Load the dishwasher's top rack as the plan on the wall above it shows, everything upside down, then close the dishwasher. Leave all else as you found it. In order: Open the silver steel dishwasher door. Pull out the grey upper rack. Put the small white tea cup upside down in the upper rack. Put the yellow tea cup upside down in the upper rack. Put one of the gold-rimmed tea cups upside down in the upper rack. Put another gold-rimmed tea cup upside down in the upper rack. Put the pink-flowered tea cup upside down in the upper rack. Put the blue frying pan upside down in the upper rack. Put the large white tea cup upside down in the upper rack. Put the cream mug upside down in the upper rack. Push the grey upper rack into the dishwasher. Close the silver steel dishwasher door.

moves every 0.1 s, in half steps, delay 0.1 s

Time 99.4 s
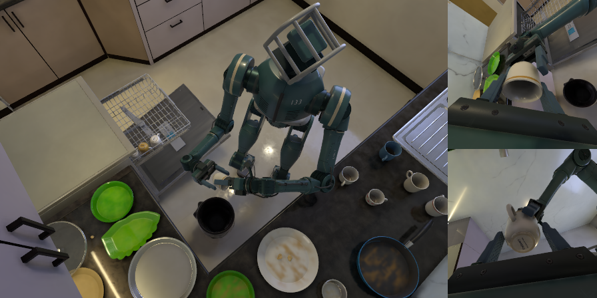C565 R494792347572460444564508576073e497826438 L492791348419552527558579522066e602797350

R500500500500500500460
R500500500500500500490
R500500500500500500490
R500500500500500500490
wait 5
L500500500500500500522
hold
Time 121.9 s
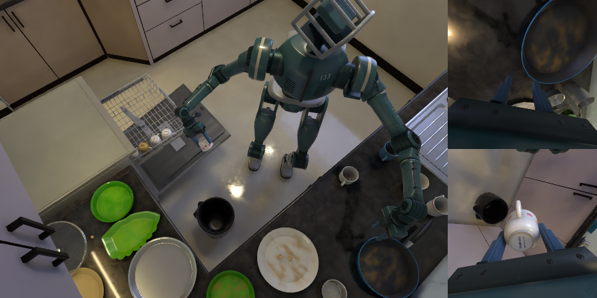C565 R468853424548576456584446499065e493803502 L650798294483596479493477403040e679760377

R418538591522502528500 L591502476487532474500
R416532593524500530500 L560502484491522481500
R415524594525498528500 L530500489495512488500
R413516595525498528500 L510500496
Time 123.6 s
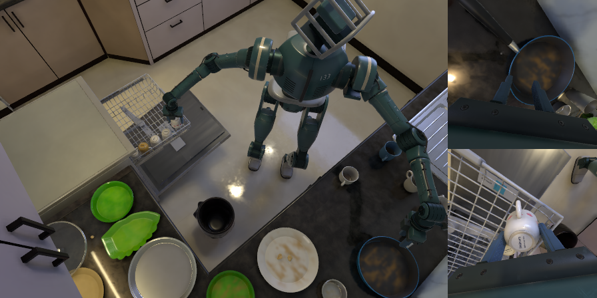C565 R424873470500600497599500489065e484791509 L671798288497596472463473411040e682756378

R502510496 L501514507500502500500
R503520495 L501528513
R503530495 L502544520500502500500
R503540495 L502556520500504500500
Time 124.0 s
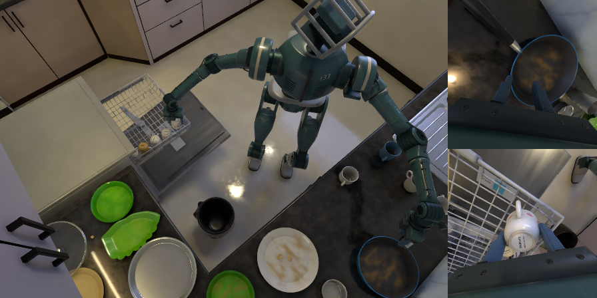C565 R425875470500600497599500489065e484792508 L671801290497596472463473411040e684758379

R500546494 L502558514
R500544497 L500556506
R499538499 L497552497
R500528500 L498546491
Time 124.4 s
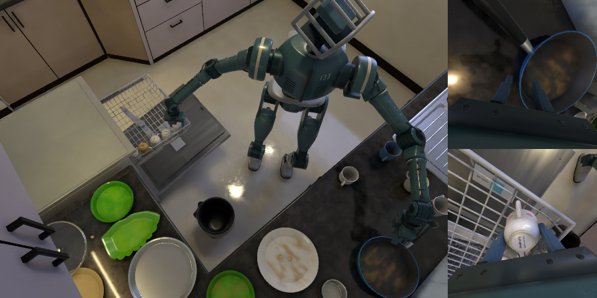C565 R425884469500600497599499489065e484796502 L671813293496596472461473412040e687763382

R500518500 L499540487
R500508500 L499532490
L500524494
L500514497
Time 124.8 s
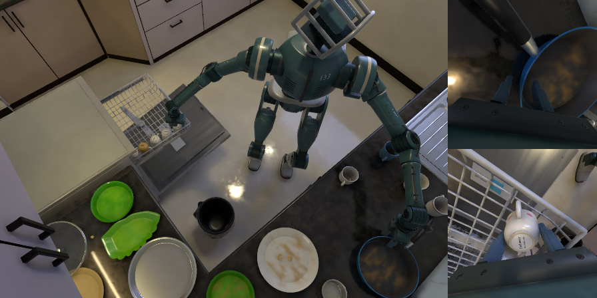C565 R425889469500600498599500489065e484798499 L671822290496596472461473412040e682766381

hold
hold
R500504500500500500510 L500498500500500500460
R500504500500500500507
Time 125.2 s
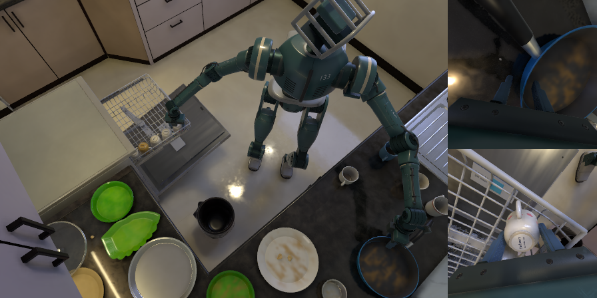C565 R425889469500600497599500489065e484798499 L671824290496596472461473412040e682767380

hold
hold
hold
hold
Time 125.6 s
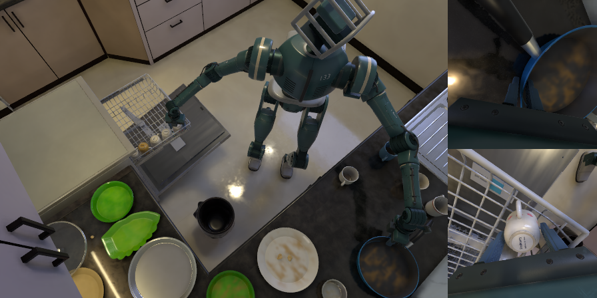C565 R425889469500600497599500489072e484798499 L671824290496596472461473412011e682767380

hold
hold
hold
hold
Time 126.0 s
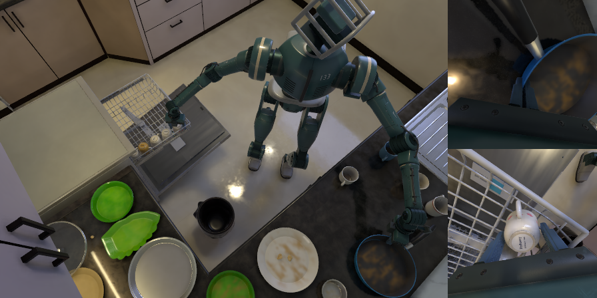C565 R425889469500600497599500489072e484798499 L671824290496596473461473412003e681767380

R500490503 L500490500
R500478503 L500476500
R498460504 L499450496
R498446507 L499428496
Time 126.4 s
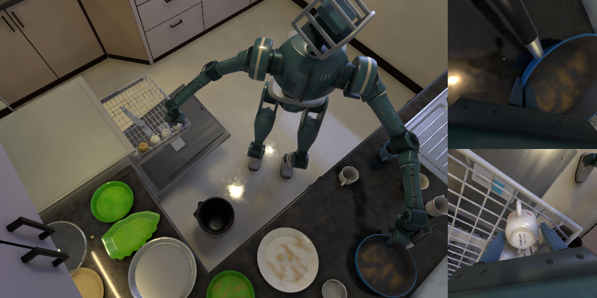C565 R425886469500600498599500489072e484797501 L671822290496596474461475411003e681766380

R497430508500498500500 L497406497
R498420507497494500488 L497400500
R504422489494488500500 L491400502497500503500e513462499
R513432467490480501500 L484408509499496508500e511462498
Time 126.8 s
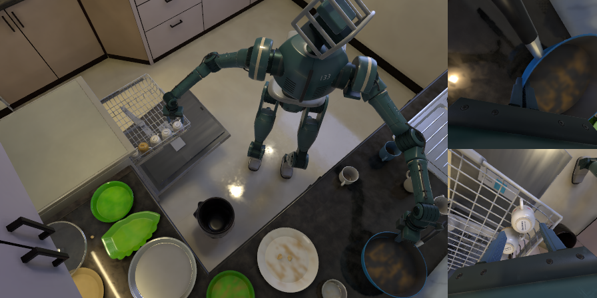C565 R424870470499600496600500492063e484791510 L670803290496596473461474412003e683760379

R527444436487470501500 L463420519505492517500
R538452413484462500500 L446434532510488523500
R545456396482458500500 L423446546515484529500
R546458392480456502500 L407456555519480537500
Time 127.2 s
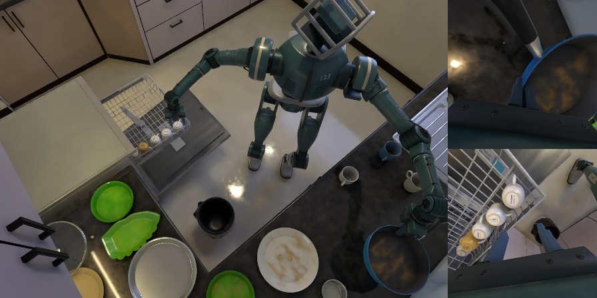C565 R432857452501599485598502519060e483788513 L659786297483597481473477406003e684754379

R549458392480456502500 L399460560521480542500
R550456394481456503500 L396460563523478544500
R552450398480456504500 L395460566523478544500
R551444401480456504500 L397460565523478544500e513524515
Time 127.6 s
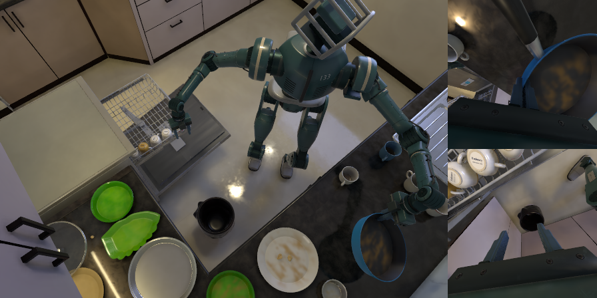C565 R441849432505597474589508545060e480788509 L641780309460592492492488401003e685756380

R555438406480454507500 L396458563523478544500e512528516
R555434408480454507500 L396456560523478544500e509532516
R558430411480454507500 L394456562523480544500e509532516
R556428413480454510500 L396458557523480544500
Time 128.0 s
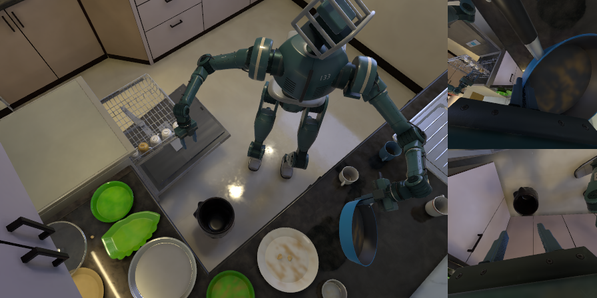C565 R453836411511592463568520570060e475787502 L620771322435576499510507401003e687762382

R557428417480454510500 L395464553523478544500
R557426417480454510500 L391470546523478547500
R560424423480454510500 L387478536523480547500
R562420429479452513500 L386486526523480544500
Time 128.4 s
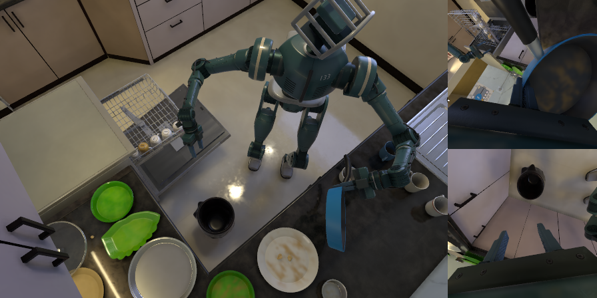C565 R467819391519587455535537586060e467783490 L595764333413549498521533408003e686773386

R564416433479450516500 L383492521523478544500
R565414437478450517500 L383494518523478544500e454556506
R566412439478450517500 L384496517523480544500e447556507
R566412442478450517500 L383496516521478545500e436558509
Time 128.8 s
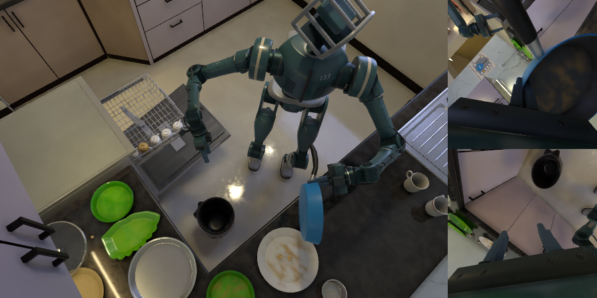C565 R479803379525583451502551586060e464780480 L573763337404525491522553418003e679782386

R564412446479450519500 L386496516521478545500
R567412452479450519500 L387494517524480545500
R568412456479448521500 L387496517524480545500
R568414462477448523500 L390496517523480544500
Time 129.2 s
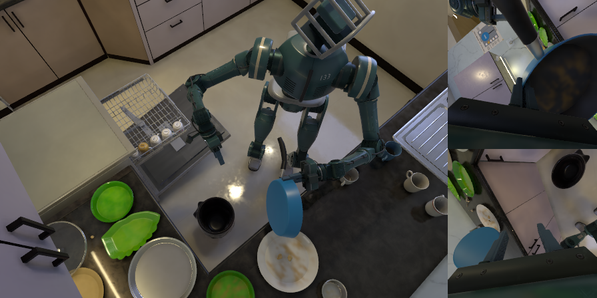C565 R493785368532580449464560572060e463778462 L549763339403497477514573433003e664794388

R566414466479450524500 L402494520519482539500
R564416470479450524500 L417494518516484534500
R560424474480454523500 L440494513513488526500
R550438478485462519500 L460494509509492519500
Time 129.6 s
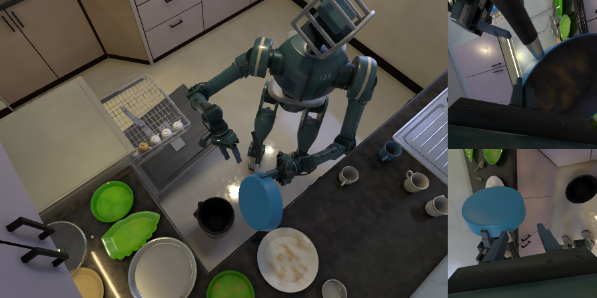C565 R507767360537579450431559543060e466773443 L530763342410478462502584445003e639807399

R536454484489472512500 L483494505
R523470490493482507500
R512486495496492504500 L500496503
R504494499
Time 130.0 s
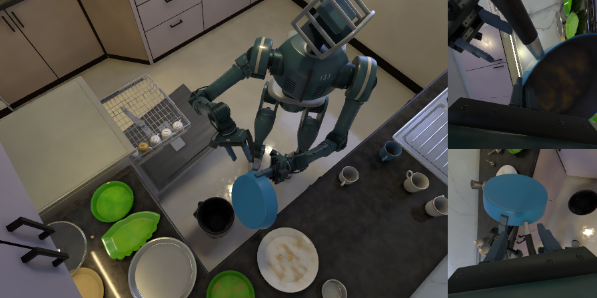C565 R514758357539578452420555524060e470767432 L527763342412474459499585448003e631809404

L499496501498500504500
hold
R500500500500500500500 L500496503497500503500
L500496503
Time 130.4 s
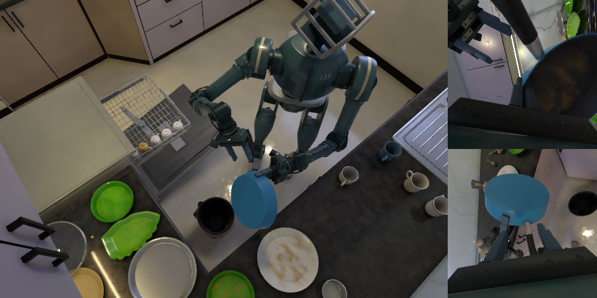C565 R514758357539578451420555524060e470767432 L527763342413474459498585448003e631809404

hold
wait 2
L501494501
hold
hold
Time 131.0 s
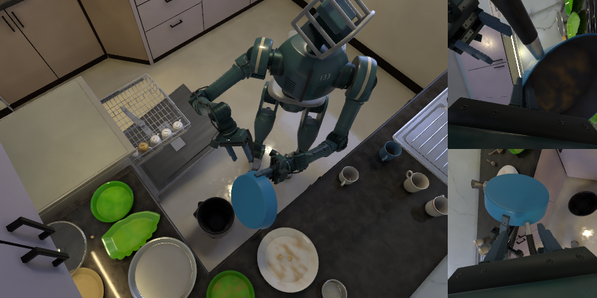C565 R514758357539578452420555524060e470767432 L527763342413473459499585448003e631809404

hold
R507512505499498499500
R515526508497496497500
R526542512496494493500
R535554515495494491500
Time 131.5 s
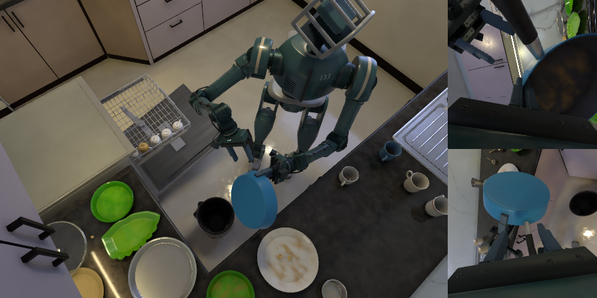C565 R516761358540578451420556523060e470769433 L527763342413473459499585448003e631809404

R537556515495494491500e508548527
R536552514495496494500
R532542509497498497500
R527534506
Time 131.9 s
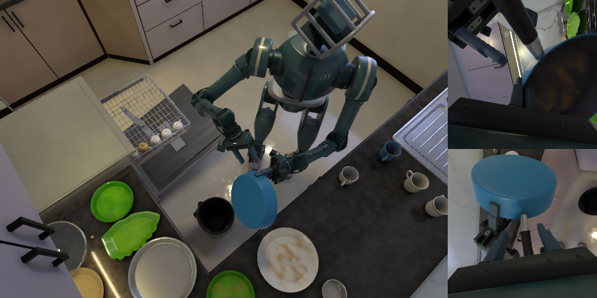C565 R523772360546573450423561518060e471779439 L527763342413473459499585448003e631809404

R521524503
R515516502
R508508503
hold
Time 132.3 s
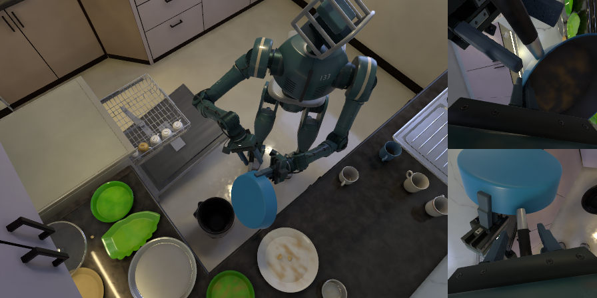C565 R527778361547573450423561517060e472782441 L527763343412473460498585447003e631809404

R501502501
R500502500500500500460
R500500500500500500460 L500494500
R500500500499500501460
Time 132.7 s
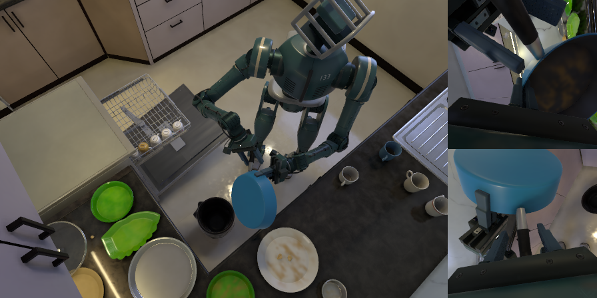C565 R528778361547573451423561517058e473782441 L527763343412473460499584447003e632809403

R501500501497500500460
R501500501499500499461
hold
R500500500
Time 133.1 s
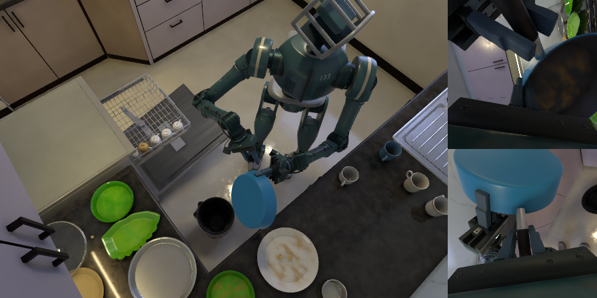C565 R528778361547573451423561517022e472782441 L527763343412473460498585447003e631809404

hold
hold
hold
B499499498
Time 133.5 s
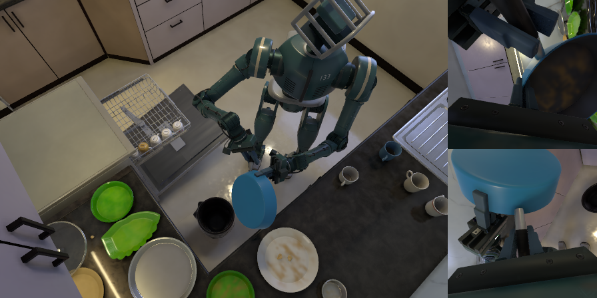C565 R528778361547573451423561518021e472782441 L527763342413473459499585447003e631809404

B494499495
B492499494
hold
hold
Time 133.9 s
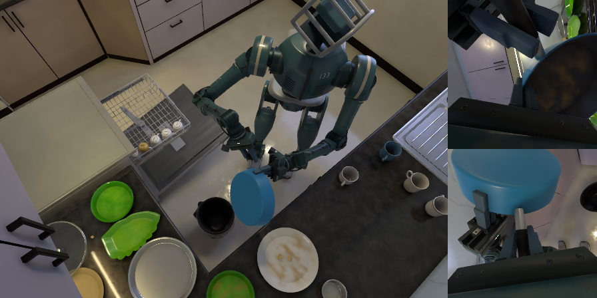C565 R526778365546573450423561519021e472782445 L525762346412473461498584446003e630809406

hold
hold
hold
R501500501500500500500 L500498500499500501500 B499500500
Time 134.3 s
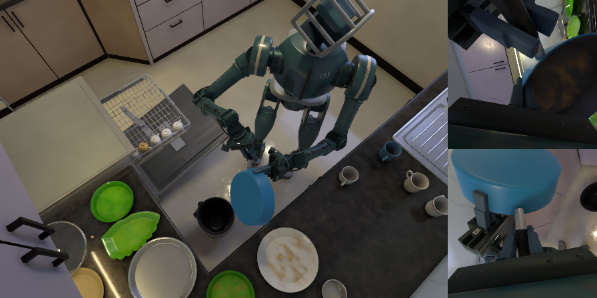C565 R526778364546573451423561519021e472782444 L525763345412473460498585447003e630809406

R500500500 L500498500 B491499498
B477498494
B462498490
B450497487
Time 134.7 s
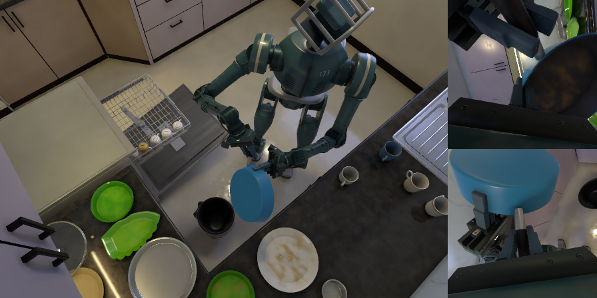C565 R526779370546574451424561521021e473782449 L525763351412473461498585447003e630809410

L501494504500502503500 B442497486
B440496486
B443496486
B451497488
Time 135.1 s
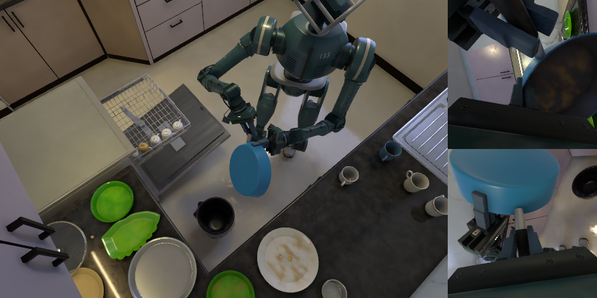C565 R527778398543574449425561525021e477782476 L525763379410473465495584447003e633809431

B462498490
B476499494
hold
hold
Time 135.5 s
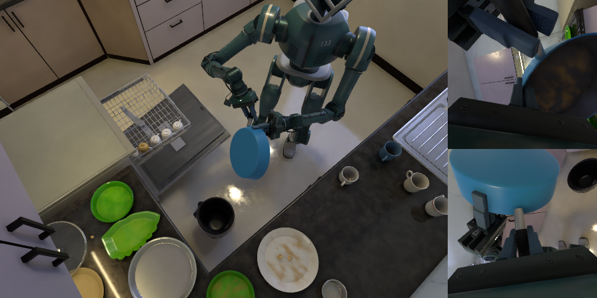C565 R529778414542574447425561526021e481782497 L526762395410473467494584447003e635809446

R500502497500500500500 L498500496 B500500500
B497498500
B494492500
L500496503499500501500 B491484499
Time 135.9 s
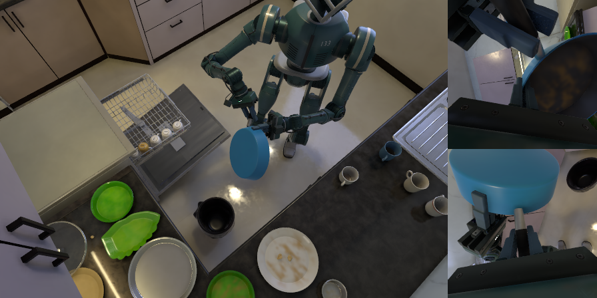C565 R528779414541575448425561527021e481782497 L526763395409473467494585447003e636809446

B488477499
B485472499
B483469500
B483467499
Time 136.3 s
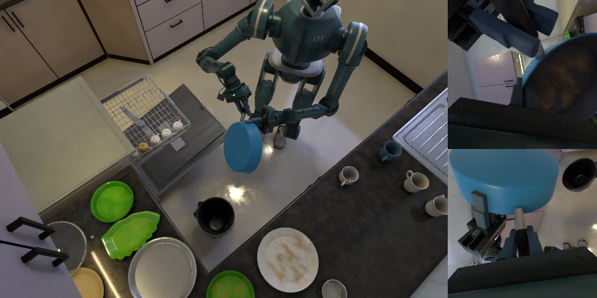C565 R519779424541575448425561527021e471782507 L517763405409473467494585447003e626809457

B483468499
B485471499
B487475500
B491482500
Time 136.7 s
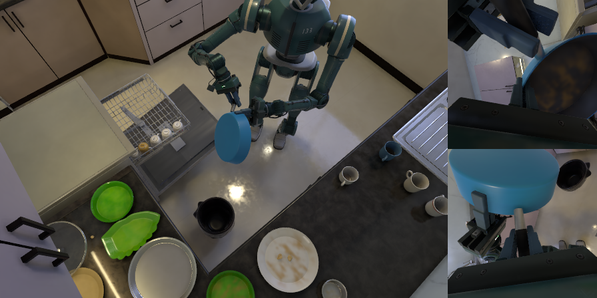C565 R510779433541574448426561528020e464782516 L507763415409473467494585447003e618809465

B494490500
hold
hold
hold
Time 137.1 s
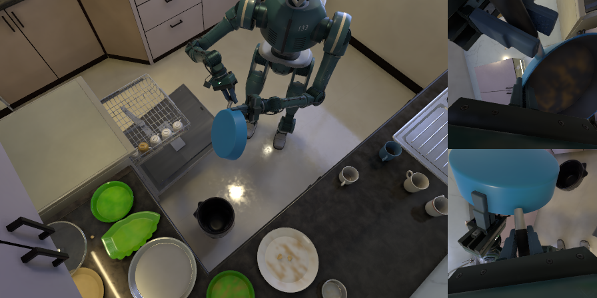C565 R507779437541574448426561528020e460782520 L505763418409473467494585447003e614809470

hold
hold
hold
R500500500500500500500 L500498500
R500506500e500506500 L500504500e499506501
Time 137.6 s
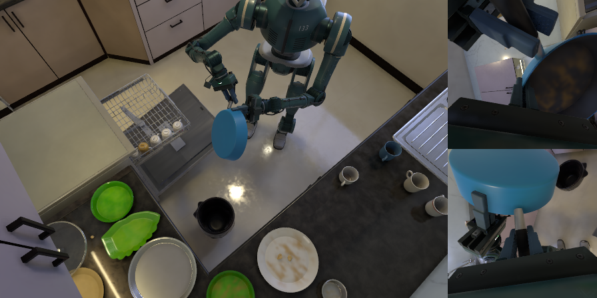C565 R507779436541575448426561528020e460782520 L505763418409473467494585447003e614809469

R501518501e500520500 L501516501e499520501
R501534501e500536503 L500532503e504534496
R501548501e500546506 L499546501e510538490
R500550500e499546507 L499548501e510538490
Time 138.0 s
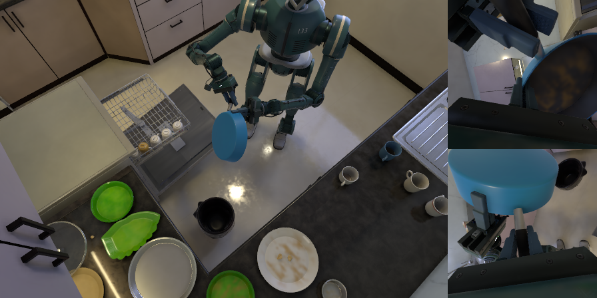C565 R507785436541575448426561529020e460786520 L505769418409473467494585447003e614814470

R501546501e500544506 L500544503e508538491
R501538501e499542501 L500536503e503538494
R501536501e500542500 L499534501e501538493
R500538500e500542500 L499536501e501538493
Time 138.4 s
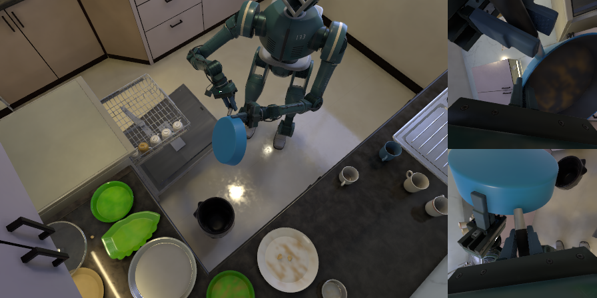C565 R507794437541575448426561529020e460795521 L505779418409473467494585447003e615822470

R500540500e499542501 L500538500e503538494
R501530501e500538497 L501528501e497540497
R501514501e498524496 L500512503e497526497
Re499510499 Le501508493
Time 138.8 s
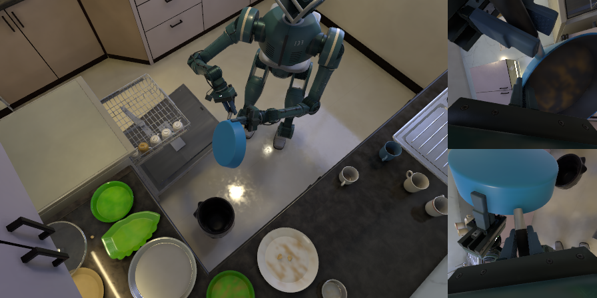C565 R507802436541575448426560529020e460805520 L505787417409473467494585447003e614833470

hold
hold
hold
L499498501500500500539
hold
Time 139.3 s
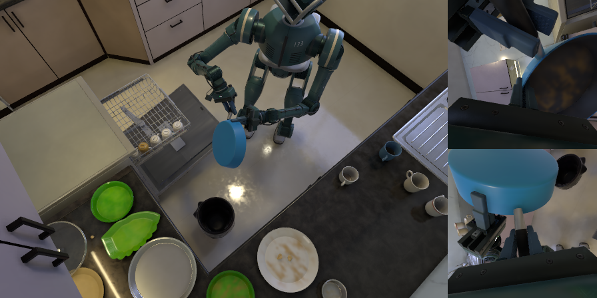C565 R507802436541575448426561529020e460805520 L505786418409473467494585447003e613833471

hold
hold
L501504501
L501502501
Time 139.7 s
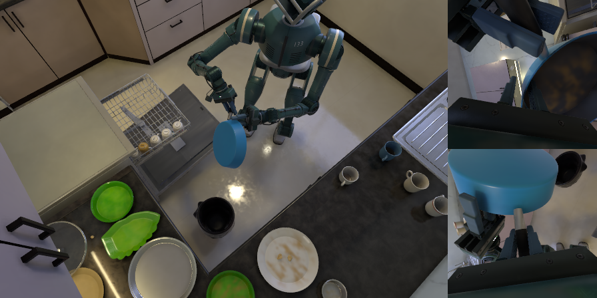C565 R507803437542576450426560529020e460805520 L505786418409473467494585447035e613833470

hold
hold
hold
L507502504
L519506509
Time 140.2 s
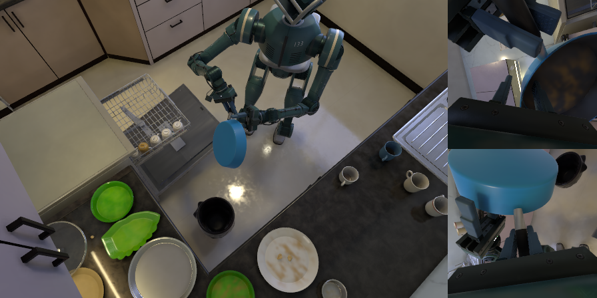C565 R507802437542575449426560529020e460805520 L505786418409473467494585447042e614833470

L536510514
L552514521
R496496502 L559516525
R492494503 L559516525500502500500
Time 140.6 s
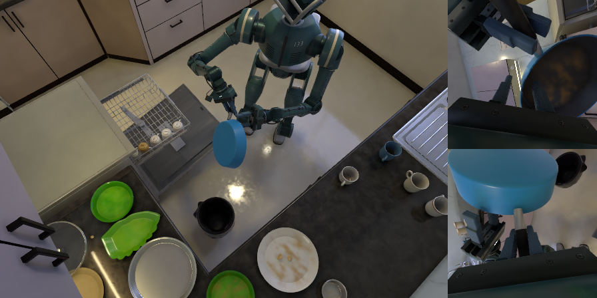C565 R507802437542575449426560529020e460805520 L513789421409473467494585447042e623837475

R475492509 L547512520
R454492517493500502500 L533508514
R426490526492500500500 L516504509499500501500
R406488533493498502500
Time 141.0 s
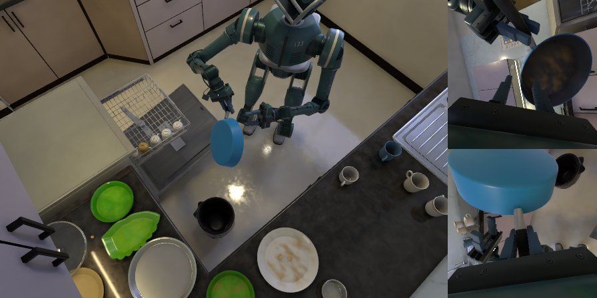C565 R500802439542575449426561528020e456803527 L522791425409473468494585447042e632838477

R394494537494500503500
R391506540496504507500
R392524542498508514500 L504500498500500497500
R395540542501512523500 L508502497
